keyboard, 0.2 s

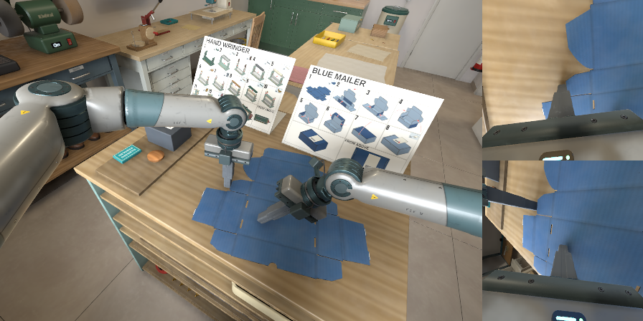R 97 561 359, -54 83 14, 80 56 -19, 0. L -7 564 487, 0 100 0, 97 0 -24, 0. Base. Camera 576, 4 69 72, 100 -6 0

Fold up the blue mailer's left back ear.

L> d1 r1
